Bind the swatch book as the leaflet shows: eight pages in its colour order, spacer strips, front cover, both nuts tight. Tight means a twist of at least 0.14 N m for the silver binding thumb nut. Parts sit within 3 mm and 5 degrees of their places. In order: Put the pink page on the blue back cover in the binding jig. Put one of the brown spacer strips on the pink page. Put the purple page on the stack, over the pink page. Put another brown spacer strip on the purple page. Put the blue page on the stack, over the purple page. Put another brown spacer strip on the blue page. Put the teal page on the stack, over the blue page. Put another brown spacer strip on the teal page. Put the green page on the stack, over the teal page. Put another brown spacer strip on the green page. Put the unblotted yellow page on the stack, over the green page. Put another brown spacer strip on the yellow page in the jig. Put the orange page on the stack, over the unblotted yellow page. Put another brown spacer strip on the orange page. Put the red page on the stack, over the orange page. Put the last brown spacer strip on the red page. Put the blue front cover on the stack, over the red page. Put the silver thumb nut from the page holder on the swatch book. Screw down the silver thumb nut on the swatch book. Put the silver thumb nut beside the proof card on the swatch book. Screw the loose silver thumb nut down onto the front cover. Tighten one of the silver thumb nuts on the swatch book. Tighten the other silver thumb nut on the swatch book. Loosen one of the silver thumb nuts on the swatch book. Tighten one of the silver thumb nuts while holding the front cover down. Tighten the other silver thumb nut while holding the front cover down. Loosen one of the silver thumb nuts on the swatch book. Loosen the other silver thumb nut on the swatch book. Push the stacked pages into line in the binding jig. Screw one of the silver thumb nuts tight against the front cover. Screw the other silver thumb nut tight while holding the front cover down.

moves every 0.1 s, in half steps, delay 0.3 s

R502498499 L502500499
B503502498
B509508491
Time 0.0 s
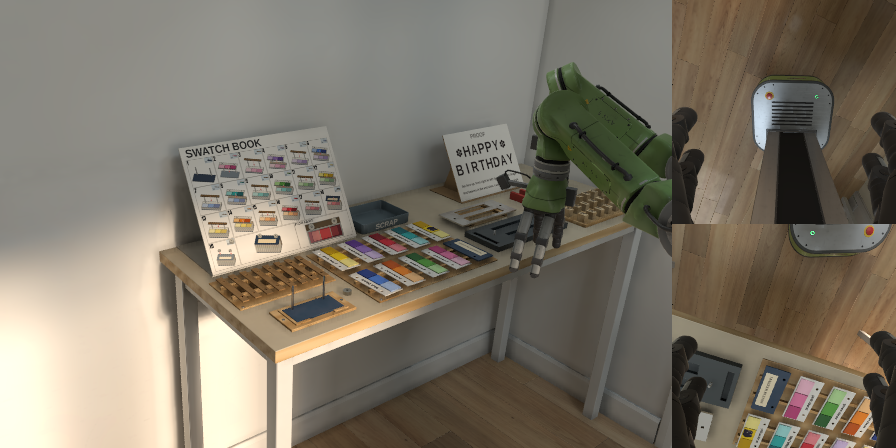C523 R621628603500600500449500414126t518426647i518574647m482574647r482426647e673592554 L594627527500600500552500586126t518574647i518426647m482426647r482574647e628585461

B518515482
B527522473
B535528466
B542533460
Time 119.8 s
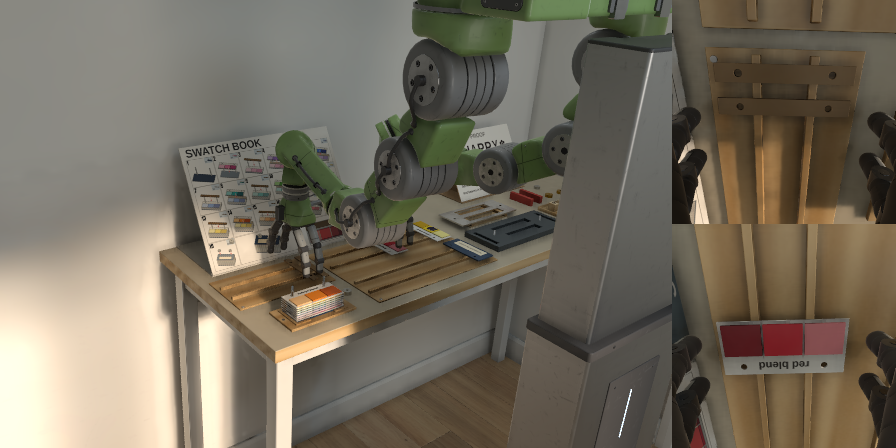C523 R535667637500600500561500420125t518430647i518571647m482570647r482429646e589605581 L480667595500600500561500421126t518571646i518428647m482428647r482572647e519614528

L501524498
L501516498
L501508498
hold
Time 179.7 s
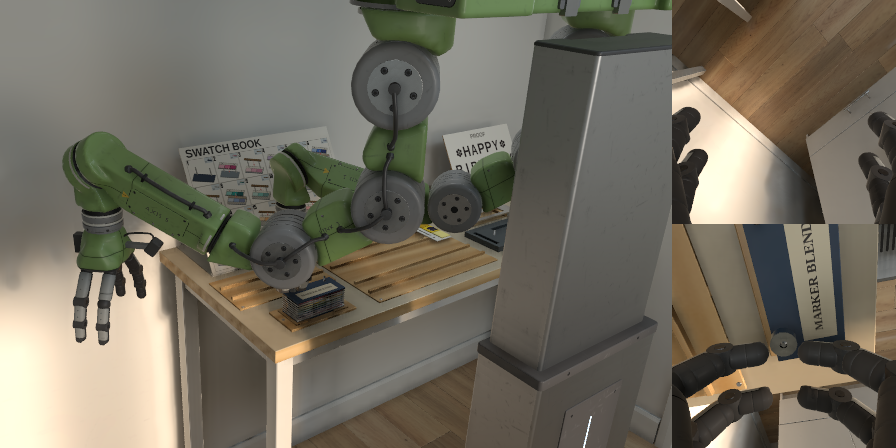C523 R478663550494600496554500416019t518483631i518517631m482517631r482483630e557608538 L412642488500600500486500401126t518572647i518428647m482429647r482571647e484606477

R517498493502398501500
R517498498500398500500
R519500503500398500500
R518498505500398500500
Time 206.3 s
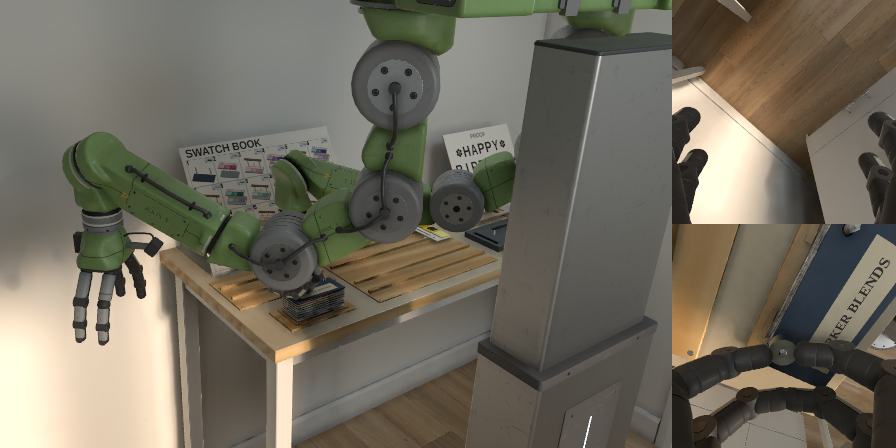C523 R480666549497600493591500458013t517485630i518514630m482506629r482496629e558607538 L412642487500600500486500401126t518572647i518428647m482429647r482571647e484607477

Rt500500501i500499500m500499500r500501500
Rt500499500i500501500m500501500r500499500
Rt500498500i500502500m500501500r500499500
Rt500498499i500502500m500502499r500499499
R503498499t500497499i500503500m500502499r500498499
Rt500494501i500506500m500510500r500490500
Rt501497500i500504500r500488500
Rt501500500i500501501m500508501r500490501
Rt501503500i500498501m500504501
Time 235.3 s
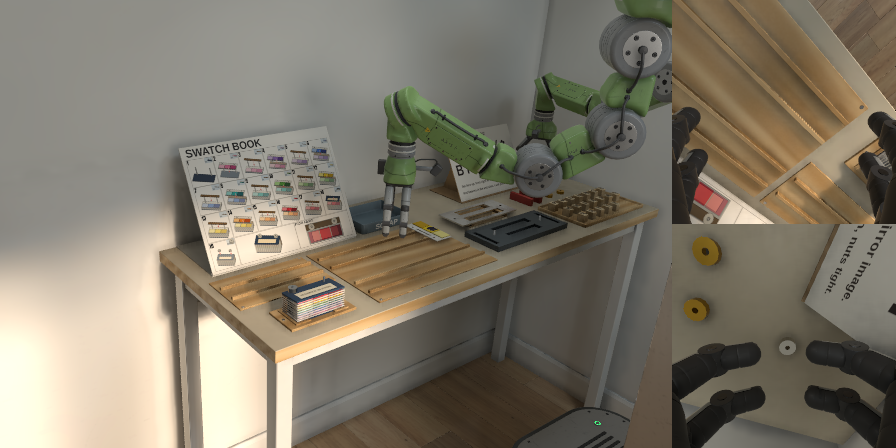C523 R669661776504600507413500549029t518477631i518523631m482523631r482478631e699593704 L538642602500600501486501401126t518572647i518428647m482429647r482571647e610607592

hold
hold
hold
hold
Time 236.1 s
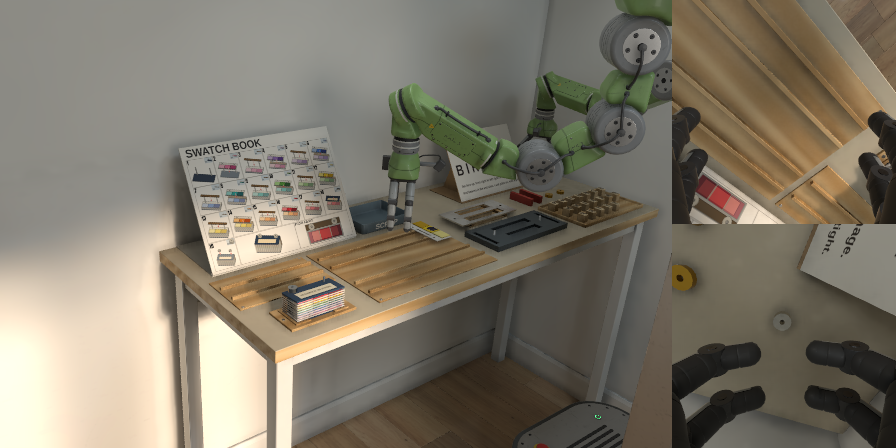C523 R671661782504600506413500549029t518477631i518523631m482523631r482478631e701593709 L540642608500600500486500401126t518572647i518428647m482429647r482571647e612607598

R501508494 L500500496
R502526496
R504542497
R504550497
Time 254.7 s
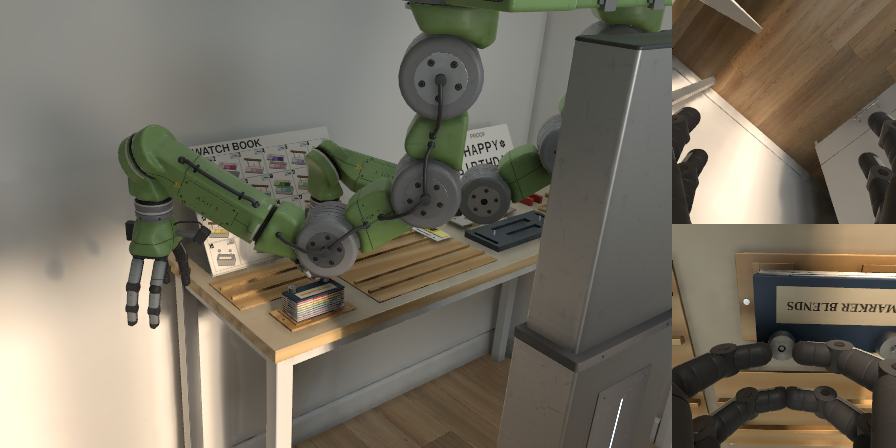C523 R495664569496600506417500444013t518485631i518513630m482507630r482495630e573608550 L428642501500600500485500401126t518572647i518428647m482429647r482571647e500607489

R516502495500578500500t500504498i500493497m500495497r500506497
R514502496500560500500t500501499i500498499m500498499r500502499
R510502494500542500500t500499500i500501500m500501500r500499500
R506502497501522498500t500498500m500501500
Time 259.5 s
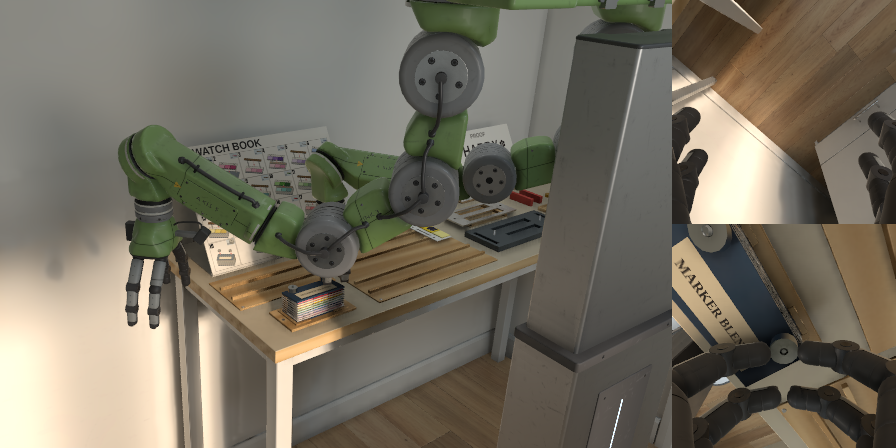C523 R503665566507600501483500599017t518484631i518517631m482509631r482490631e574597550 L428642500500600500485500401126t518572647i518428647m482429647r482571647e500607489

R503498495500526500500t500509495i500487493m500489491r500510491
R501498494499544502500m500490493
R502498492499560502500t500509496i500487494m500489494r500511494
R499498488502578501500
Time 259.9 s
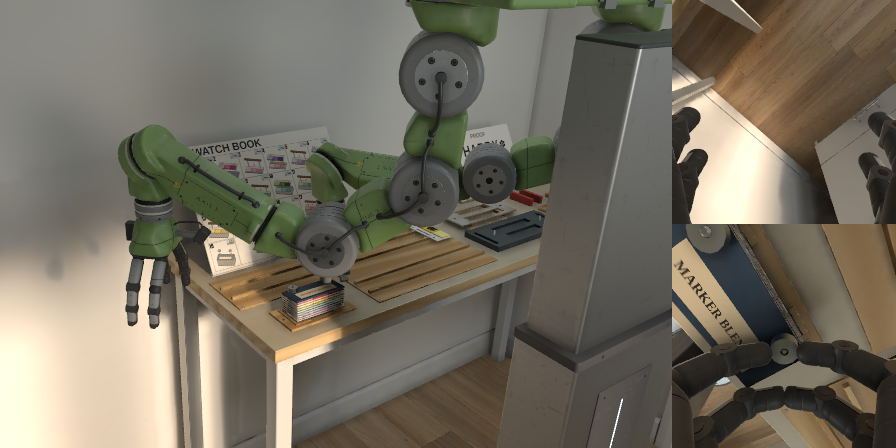C523 R503665565508600501487500599015t518485631i518516630m482506630r482494630e574597549 L428642500500600500485500401126t518572647i518428647m482429647r482571647e500607489

R498498486500592500500
R496500486500598500500i500486493
R493500487500602500500
R489500490500602500500
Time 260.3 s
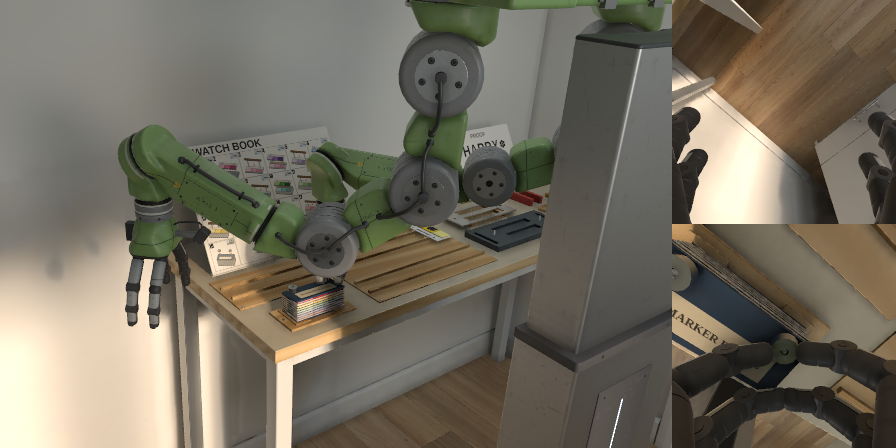C523 R502665564507600498531500595014t518486630i518516631m482505629r482494629e574599549 L428642500500600500485500401126t518572647i518428647m482429647r482571647e500607489

R489500492500602500500
R488500496500602500500
R488500498499602502500
R488500501500602500500
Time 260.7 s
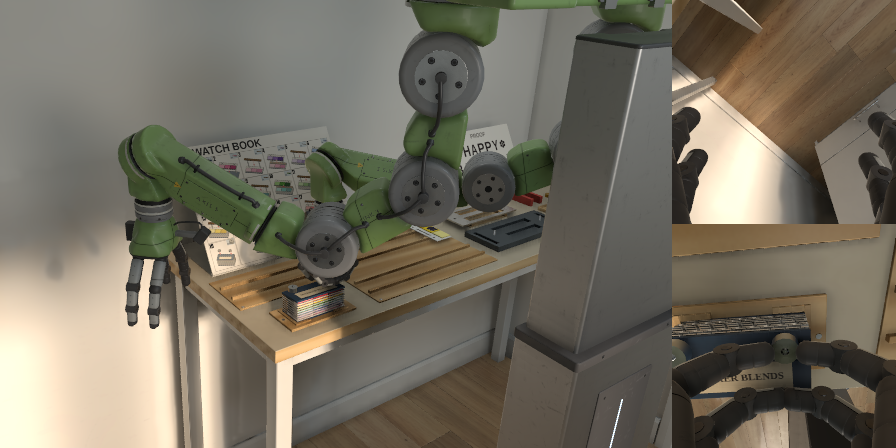C523 R500665561504600494588500548013t518487631i518516631m482505629r482494630e574602549 L428642500500600500485500401126t518572647i518428647m482429647r482571647e500607489

R489500503500602500500
R490500506500602500500
R492500507500602500500
R495500509500602500500
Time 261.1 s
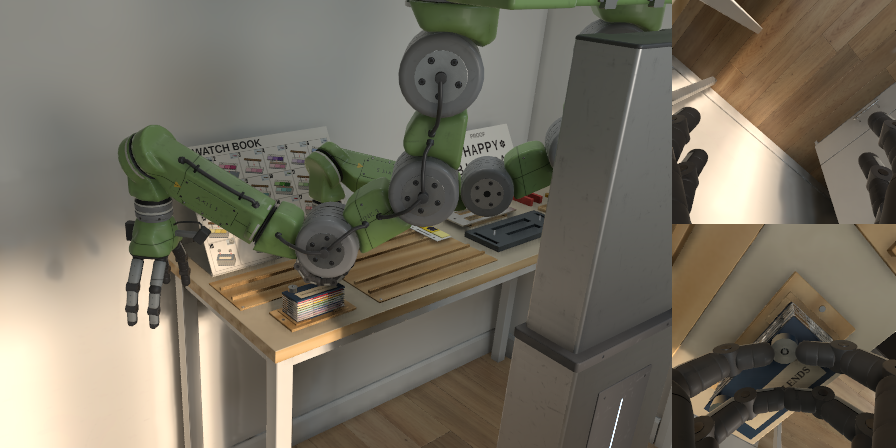C523 R497665561499600493597500474013t518486631i518516631m482505629r482494630e573604549 L428642500500600500485500401126t518572647i518428647m482429647r482571647e500607489

R496500512499602502500
R498500512500602500500
R502500513500602500500
R505500512502602501500
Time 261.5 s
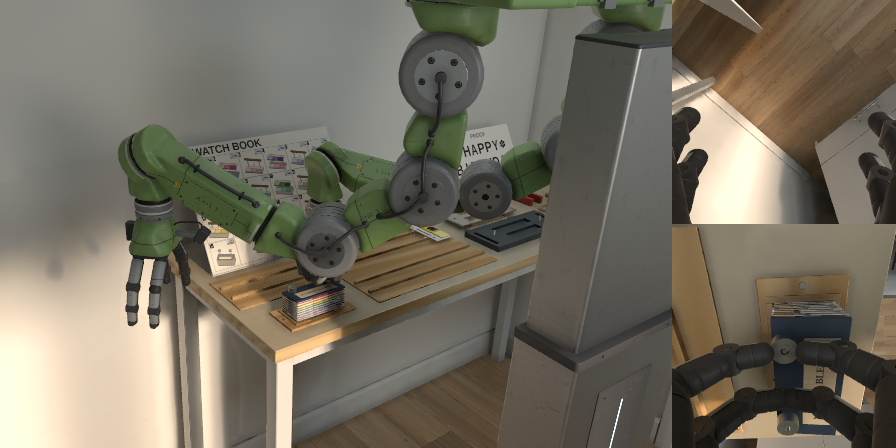C523 R494665563495600496551500414013t518486631i518516631m482505629r482494630e573606550 L428642501500600500485500401126t518572647i518428647m482429647r482571647e500607489

R507500513500602500500
R510500512500602500500
R513500509500602500500
R514500507500602500500
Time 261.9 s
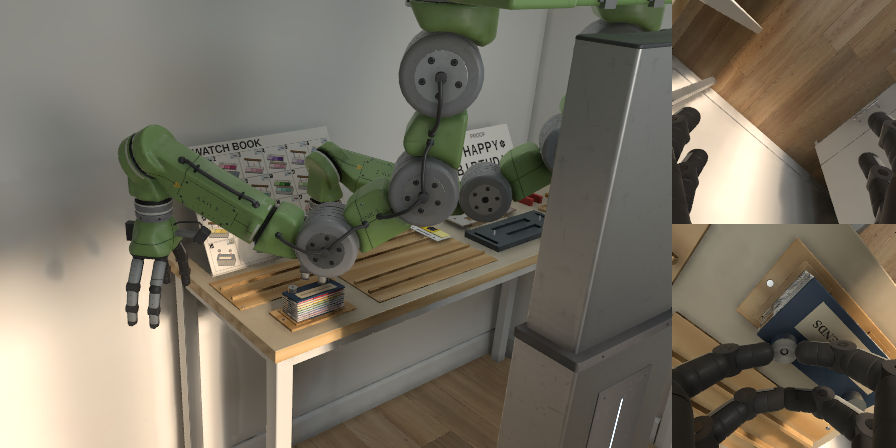C523 R493665566493600502477500403013t518486631i518515631m482505629r482494630e573607550 L428642501500600500485500401126t518572647i518428647m482429647r482571647e500607489

R515500506500602500500
R517500502502602501500
R518500500502602501500
R517500498500590500500
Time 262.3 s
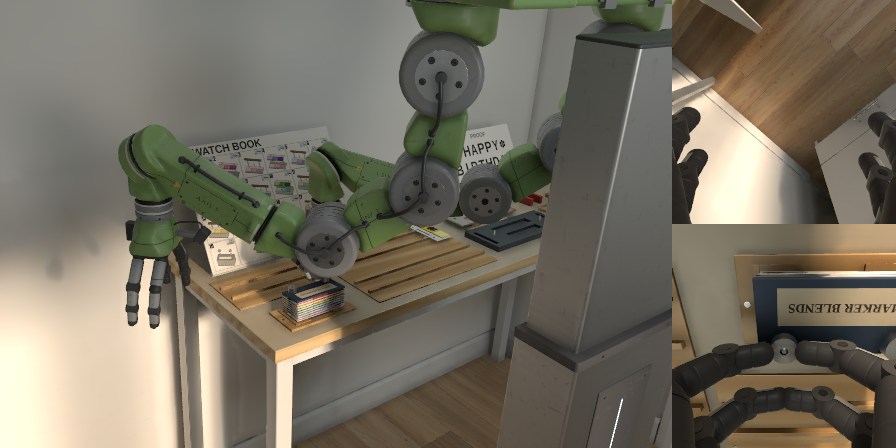C523 R495665569497600506416500446013t518486631i518515631m482505629r482494630e573608550 L428642501500600500485500401126t518572647i518428647m482429647r482571647e500607489

R514500496500576500500t500507496i500488494m500491495r500509495
R511500497500558500500t500503499i500495498m500496498r500504498
R508500497500542500500t500499500i500500501m500500501r500500501
R505500498500524500500i500501500m500501500r500499500
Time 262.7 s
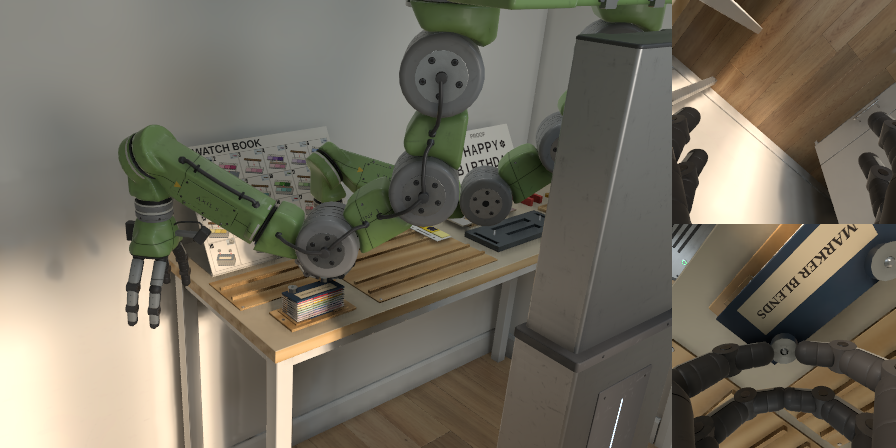C523 R499665570501600507401500516013t518486631i518516631m482505629r482494630e574609550 L429642500500600500485500401126t518572647i518428647m482429647r482571647e500607489

Rt500498500i500502500m500502500r500498500
R503500499t500498500i500503500m500502499r500498499
Rt500496499i500505499m500505499r500495499
Rt500496500m500509500r500491500
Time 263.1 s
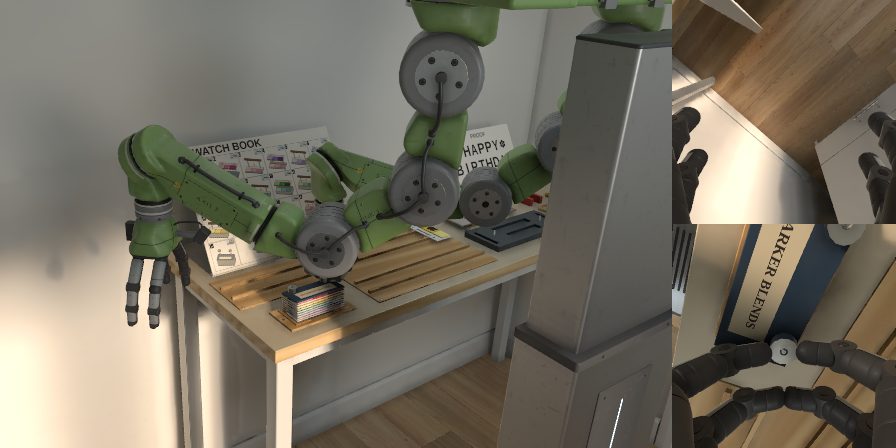C523 R500665569503600506412500547016t518484631i518516632m482507630r482493631e574609550 L428642500500600500485500401126t518572647i518428647m482429647r482571647e500607489

Rt500499500i500501500m500508501
R503494499500496500500t500502500i500498500m500506501
R500486500500482500500i500496500
R497484501500466500500
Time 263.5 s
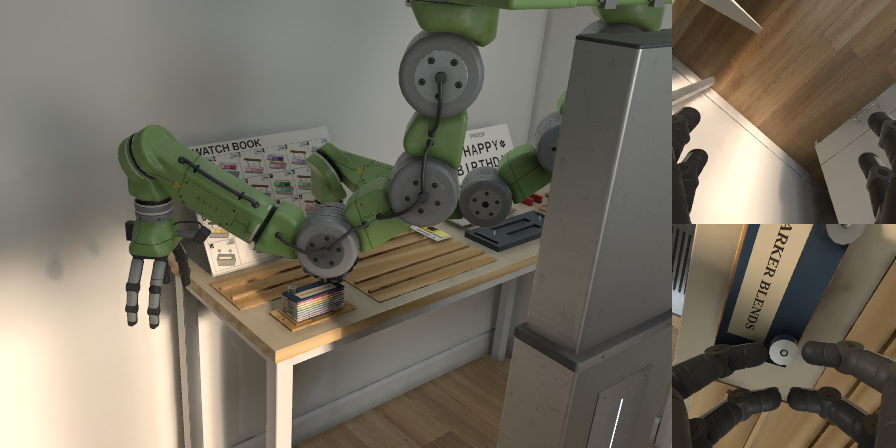C523 R500665569504600506412500548024t518481631i518521631m482511629r482488630e574609550 L428642500500600500485500401126t518572647i518428647m482429647r482571647e500607489

R494490503500448500500
R492496503500432500500
R491498500500414500500
R488498498500402500500
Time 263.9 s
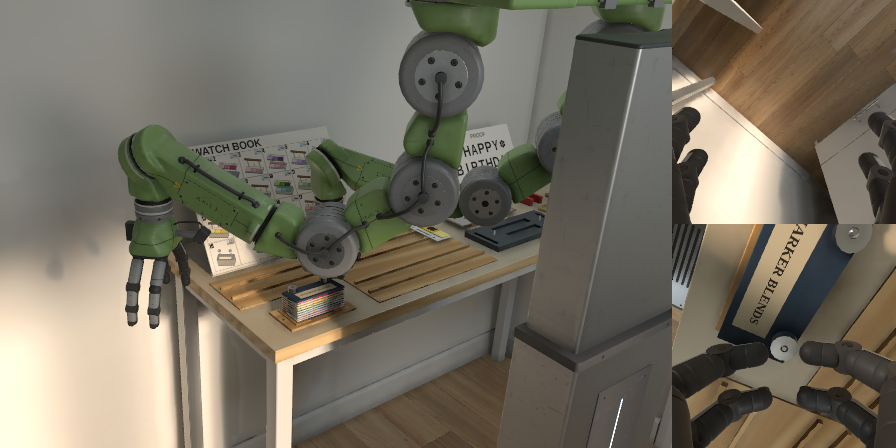C523 R500663569503600506406500535019t518483631i518518631m482517630r482483630e573609550 L428642500500600500485500401126t518572647i518428647m482429647r482571647e500607489

R487498495500400500500
R489498492499400502500
R492500489499398502500
R495500488500398500500
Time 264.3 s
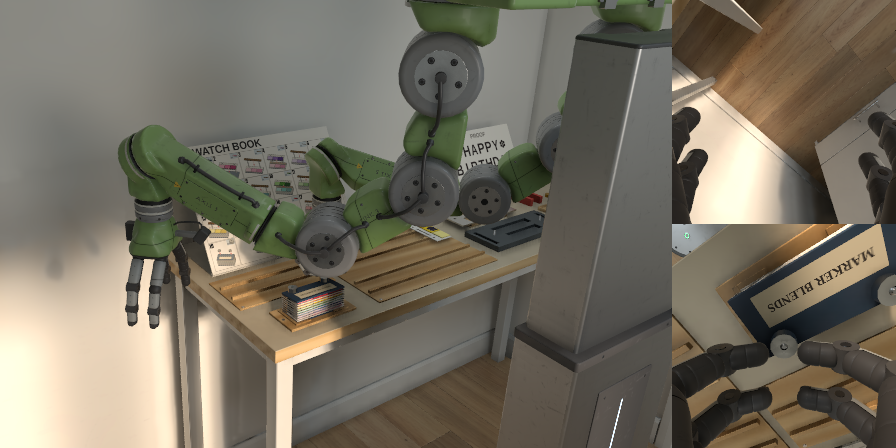C523 R497663569499600507403501474018t518483631i518517630m482517630r482483630e573608550 L428642500500600500485500401126t518572647i518428647m482429647r482571647e500607489

R496498486502398501500
R497498485499398502500
R501500485500398500500
R503498486500400500500
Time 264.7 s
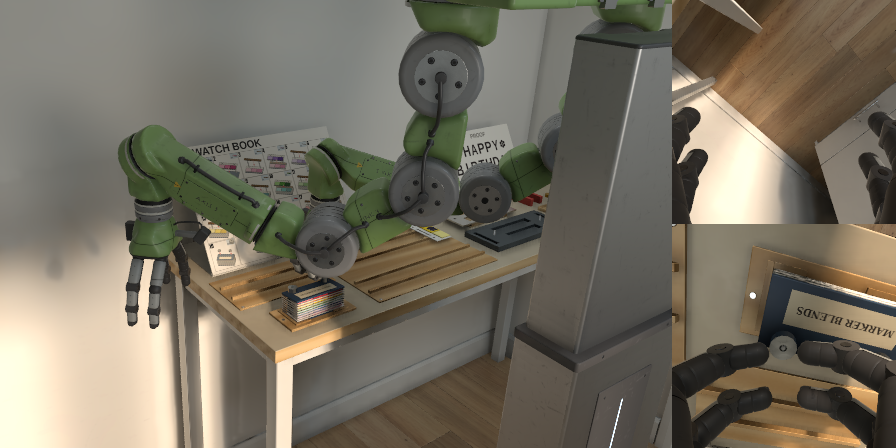C523 R494663567495600503448500414018t518483631i518517630m482517630r482483630e573607550 L428642500500600500485500401126t518572647i518428647m482429647r482571647e500607489

R506498485500400500500
R510498485500398500500
R514498487500398500500
R515498490500398500500
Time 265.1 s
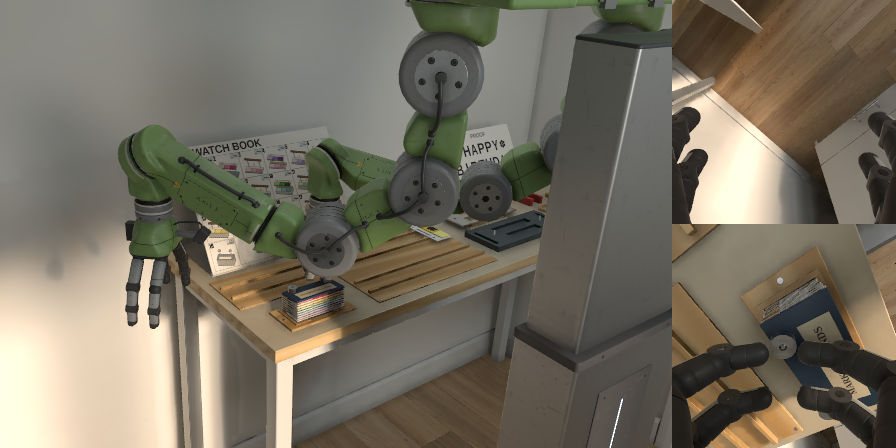C523 R493663564494600499522500402018t518483631i518517630m482517630r482483630e573606550 L428642500500600500485500401126t518572647i518428647m482429647r482571647e500607489

R515498492500398500500
R517500493500400500500
R517500498500398500500
R518498500500398500500
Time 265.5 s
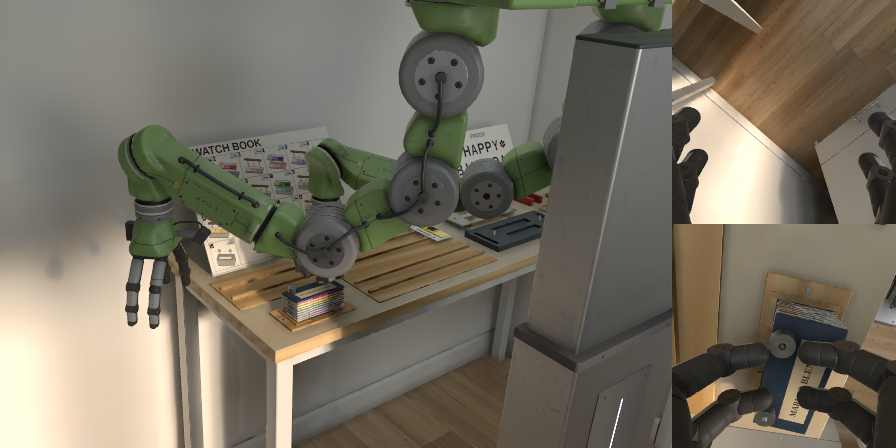C523 R495663561496600494584500445018t518483631i518517630m482517630r482483630e573605549 L428642500500600500485500401126t518572647i518428647m482429647r482571647e500607489

R519498503500398500500
R517498507500398500500
R513498509500398500500
R513500509500400500500
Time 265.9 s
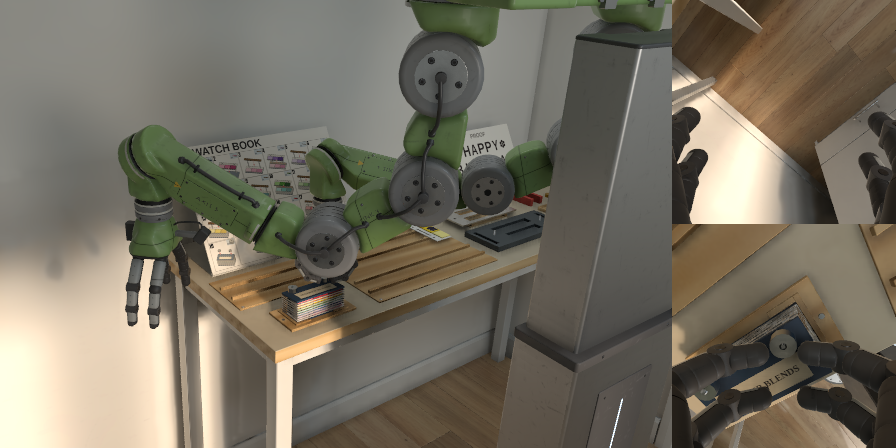C523 R499663560501600494598500519018t518483631i518517630m482517630r482483630e574603549 L428642500500600500485500401126t518572647i518428647m482429647r482571647e500607489

R512506511500400500500
R509510514500404500500
R505508512500416500500
R504506509500432500500t500504500i500496500m500496500r500504500
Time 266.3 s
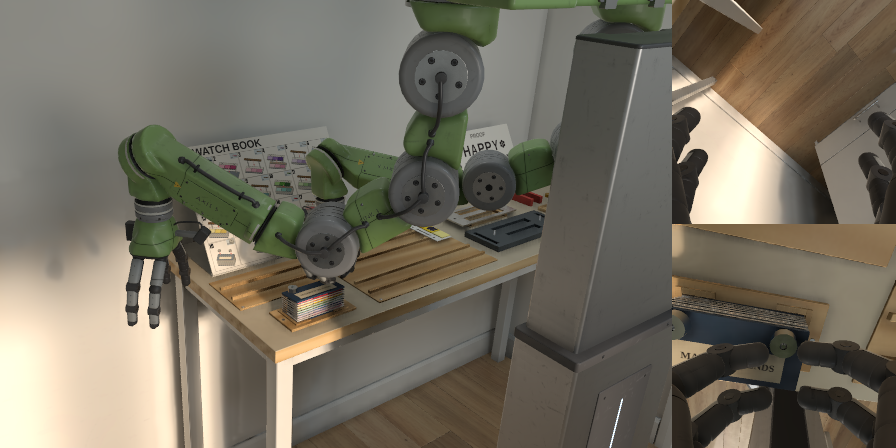C523 R502663562506600496558500581018t518483631i518517630m482517630r482483630e574600549 L428642500500600500485500401126t518572647i518428647m482429647r482571647e500607489

R503502508500450500500t500505500i500495500m500495500r500505500
R503500506500468500500i500500501
R504500502500486500500t500499500i500501500m500495500r500505500
R503500499500496500500m500495500r500505500
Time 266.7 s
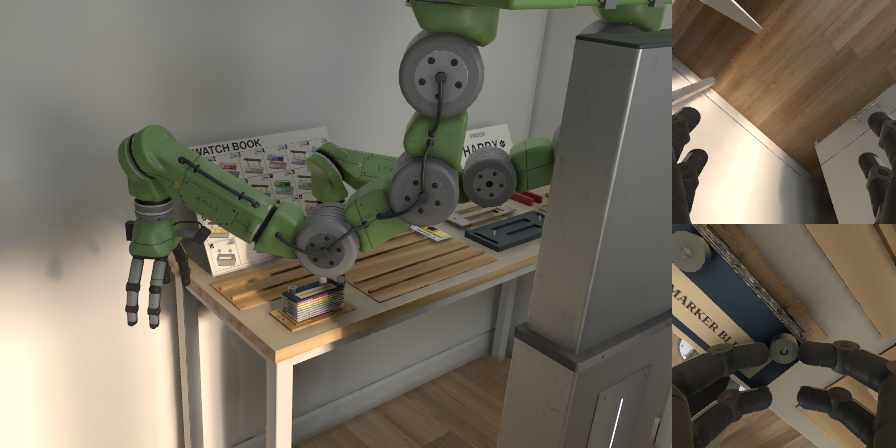C523 R503665565507600500498500600017t518483631i518517631m482517630r482484630e574599549 L428642500500600500485500401126t518572647i518428647m482429647r482571647e500607489

Rm500495500r500505500
Rm500495500r500505500
R503500499500506500500m500495500r500505500
R504500497500520500500t500504498i500495498m500497498r500503498
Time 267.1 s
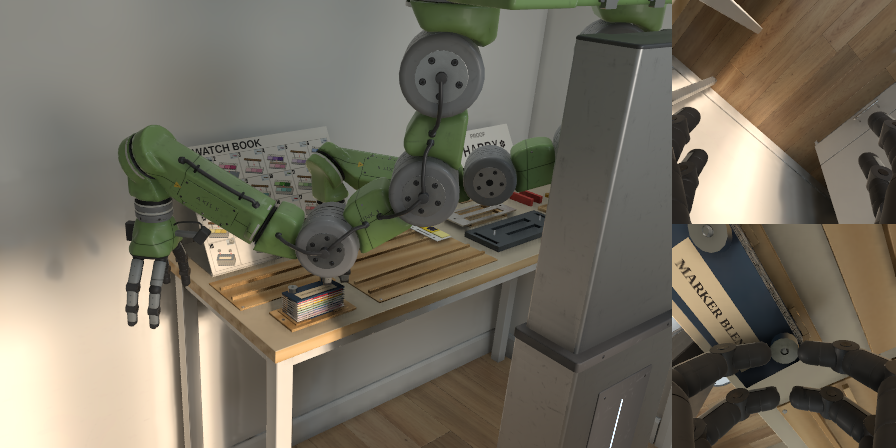C523 R503665566507600501483500599018t518484631i518517631m482510630r482490630e574598549 L428642500500600500485500401126t518572647i518428647m482429647r482571647e500607489

R503498495500536500500t500507497i500491496m500494495r500507495
R502498492502552501500t500510495i500487493m500490492r500510492
R501498489502568501500
R498498486500584500500t500509496i500487494m500489494r500511494
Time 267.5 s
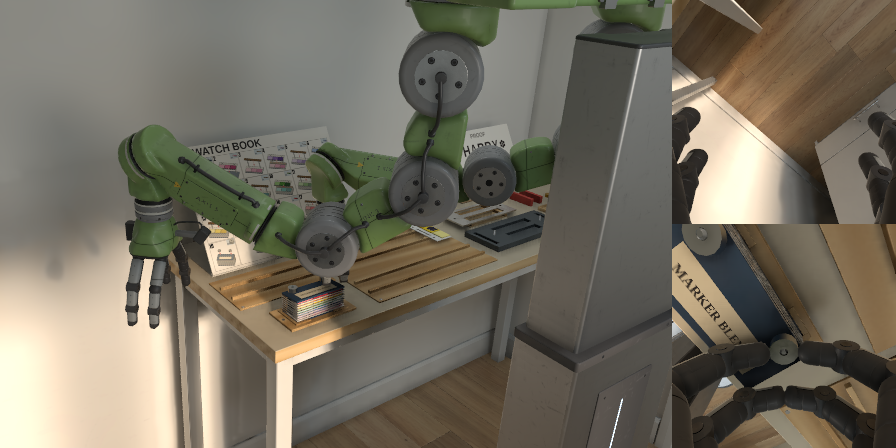C523 R503665565507600500490500599017t518484631i518517631m482507631r482493631e574599550 L428642500500600500485500401126t518572647i518428647m482429647r482571647e500607489

R496500486500596500500
R493500487500602500500
R492500489499602502500
R491500491499602502500
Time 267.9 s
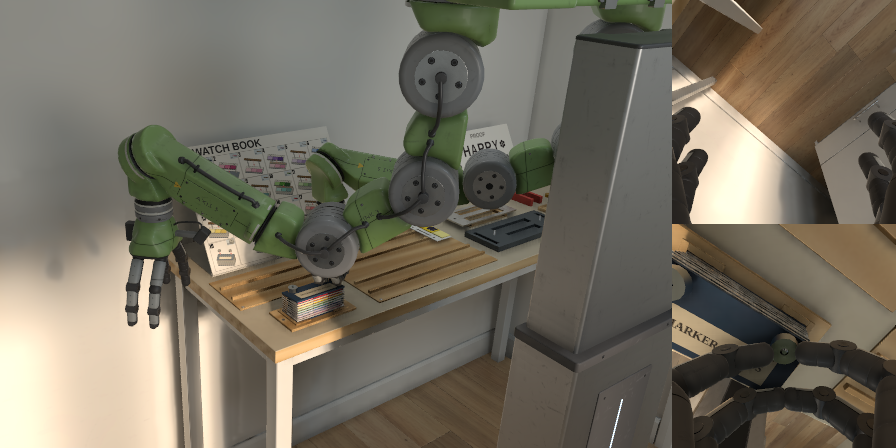C523 R502665563507600498539500592013t518486630i518516630m482506629r482494629e574600549 L428642500500600500485500401126t518572647i518428647m482429647r482571647e500607489

R489500494500602500500
R488500496500602500500
R489500499500602500500
R487500502499602502500
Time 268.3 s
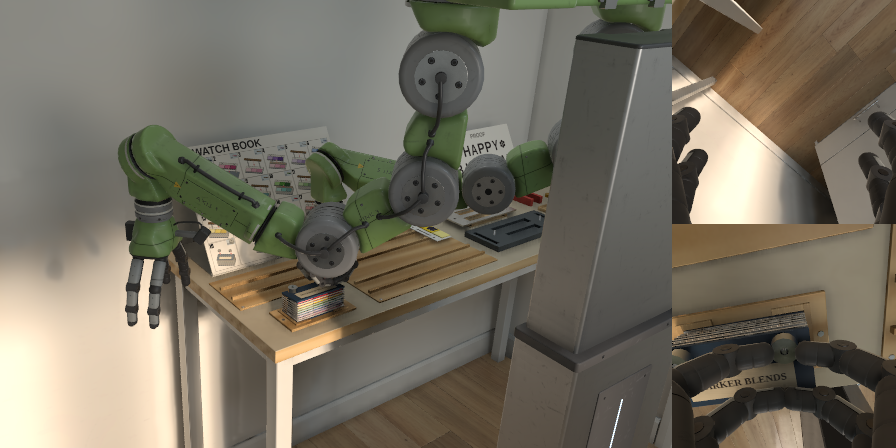C523 R500665561503600494592500540013t518486631i518515631m482506630r482494630e574603549 L428642500500600500485500401126t518572647i518428647m482429647r482571647e500607489

R488500505499602502500
R492500507500602500500
R493500510500602500500
R494500511500602500500
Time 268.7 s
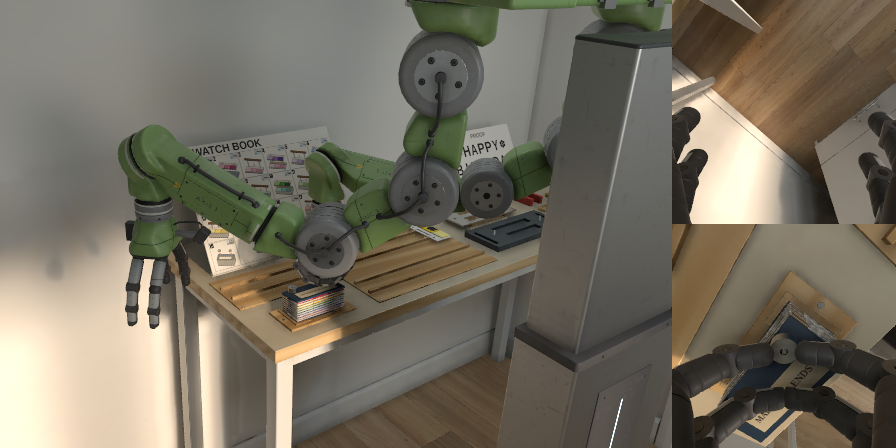C523 R496665561498600494594500465013t518486631i518515631m482506630r482494630e574605549 L428642501500600500485500401126t518572647i518428647m482429647r482571647e500607489

R498500512499602502500
R500500513499602502500
R504500514500602500500
R507500513500602500500
